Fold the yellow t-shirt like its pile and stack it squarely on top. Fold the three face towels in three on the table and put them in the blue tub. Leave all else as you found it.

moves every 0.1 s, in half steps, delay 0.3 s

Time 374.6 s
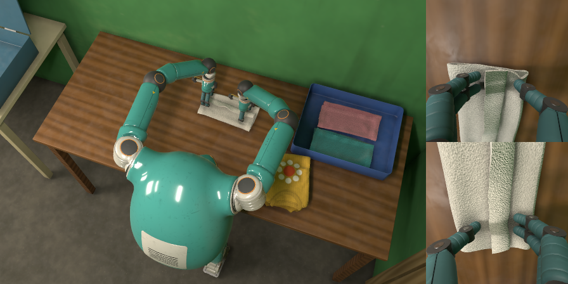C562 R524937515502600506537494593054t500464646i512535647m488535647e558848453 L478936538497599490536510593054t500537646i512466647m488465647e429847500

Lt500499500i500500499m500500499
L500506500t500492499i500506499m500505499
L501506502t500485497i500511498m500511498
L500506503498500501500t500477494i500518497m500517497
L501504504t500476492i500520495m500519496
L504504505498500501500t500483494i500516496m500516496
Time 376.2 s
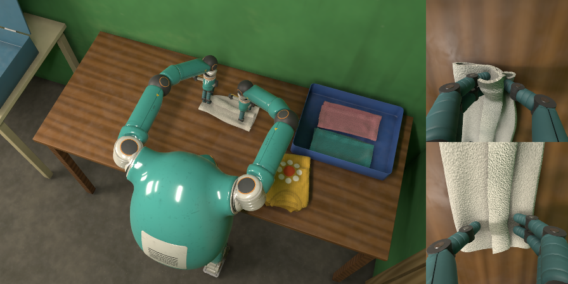C562 R524937515502600506537494593054t500464646i512535647m488535647e558848453 L479936540495599485536515592021t500518644i512481646m488480646e435852499

L502504509496500501500t500482492i500516494m500516494
L504504507495500504500t500484493i500516494m500515495
L502504506495500504500m500515495e561548461
L501504502e543536471
Lt500485493i500516494m500515494
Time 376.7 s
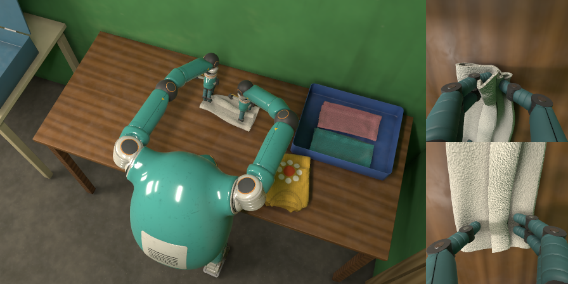C562 R524937515502600506537494593054t500464646i512535647m488535647e558848453 L480936542494598481536520591009t500510641i512485645m488485645e440857496

Li500516494m500515494
hold
Lm500515494
L501500507504500499500t500489495i500512495m500512496e477478517
L500496506509500498500t500500501i500503499m500503499
Rt500498500 L497492503510498497500t500510503i500495501m500495501
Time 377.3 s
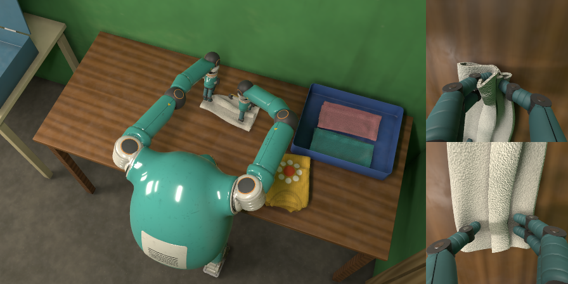C562 R524937515502600506537494593054t500464646i512535647m488535647e558848453 L480936542493598479536522591007t500510642i512486645m488486645e448863491

L497488503512498495500t500510503
L498484501510500497500t500512502i500492501m500492501
L500478503510500497500t500509501i500493501m500495501
Rt500499500 L500476503510500497500t500504500i500496500
L500476503507500496500t500499500i500499500m500499500
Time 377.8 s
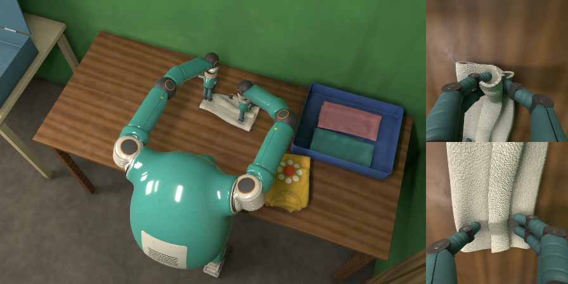C562 R524937515502600506537494593054t500464645i512535647m488535647e558848453 L480935543495599486536515592018t500518645i512483646m488482646e438853497

L500478503507500496500t500498500
L500478503509500498500i500501500m500501500
L498484501506500498500
hold
hold
